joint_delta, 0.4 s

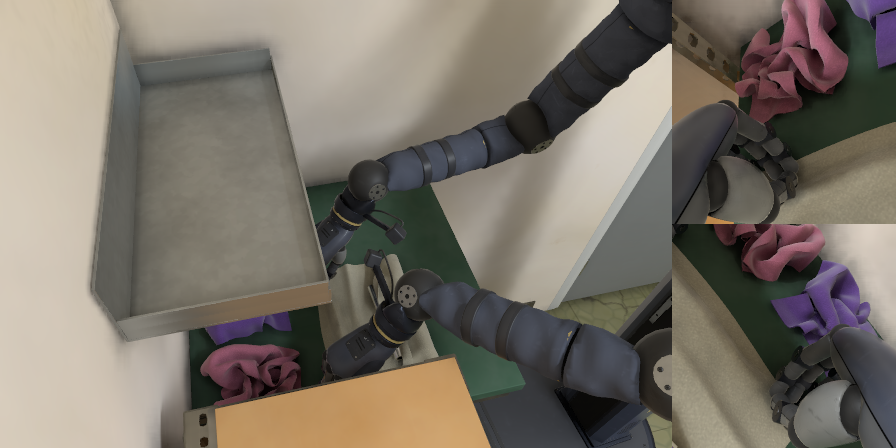R joints 16 14 -9 74 26 -52 -17, 584 -236 13, 1 0 -100, 95 31 1, 0, tips 16 48 119, 21 58 123, 4 63 124, -12 60 121, -28 62 109. L joints 48 -5 -81 47 11 -60 83, 600 -47 13, 1 0 -100, -99 -17 -1, 0, tips 16 -47 120, 21 -58 124, 4 -62 124, -12 -59 122, -28 -62 109. Torso joints 917. Camera 713 286 818, -18 -62 -76, -96 28 -1

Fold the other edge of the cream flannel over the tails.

R503499499491501500498514t499484505i500504503m500498502r500502500l500502500 L499494500486505507496515t499515504i500496502m500501502r500497500l500498500
